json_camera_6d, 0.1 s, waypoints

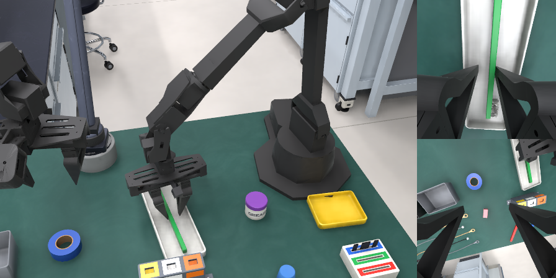R -235 62 643, 6 74 67, 100 -6 -3, 66. L -73 143 855, 6 83 55, -93 25 -28, 24. Camera 679, 0 -76 -65
{"right": {"position": [-0.235, 0.062, 0.643], "rotation": [-0.017, -0.672, 0.741, 0.998, -0.056, -0.028], "gripper": 0.066}, "left": {"position": [-0.073, 0.143, 0.855], "rotation": [0.367, 0.494, -0.788, -0.928, 0.250, -0.276], "gripper": 0.024}}

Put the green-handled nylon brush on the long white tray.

{"right": {"position": [-0.235, 0.061, 0.643], "rotation": [-0.017, -0.672, 0.740, 0.998, -0.055, -0.027], "gripper": 0.066}, "left": {"position": [-0.068, 0.136, 0.852], "rotation": [0.367, 0.492, -0.789, -0.928, 0.253, -0.273], "gripper": 0.030}}
